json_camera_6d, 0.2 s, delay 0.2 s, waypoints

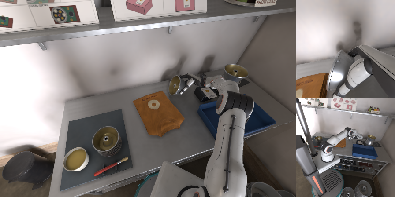R 253 -106 1017, -77 45 46, -4 -75 66, 136, tips 22 -25 172, 31 159 173, 5 154 178, -14 57 94, -30 55 84. Base. Head 26 50. Camera 1646, 0 -64 -77
{"arm": {"position": [0.253, -0.106, 1.017], "rotation": [-0.641, -0.492, -0.590, -0.036, -0.748, 0.663], "gripper": 0.136, "thumb": [0.022, -0.025, 0.172], "index": [0.031, 0.159, 0.173], "middle": [0.005, 0.154, 0.178], "ring": [-0.014, 0.057, 0.094], "little": [-0.030, 0.055, 0.084]}, "base": [0.000, 0.000, 0.000], "head": [0.455, 0.873]}

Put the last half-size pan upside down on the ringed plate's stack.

{"arm": {"position": [0.253, -0.106, 1.017], "rotation": [-0.647, -0.484, -0.589, -0.036, -0.753, 0.657], "gripper": 0.136, "thumb": [0.021, -0.014, 0.176], "index": [0.034, 0.146, 0.178], "middle": [0.008, 0.146, 0.178], "ring": [-0.014, 0.057, 0.093], "little": [-0.030, 0.055, 0.084]}, "base": [0.000, 0.000, 0.000], "head": [0.449, 0.871]}
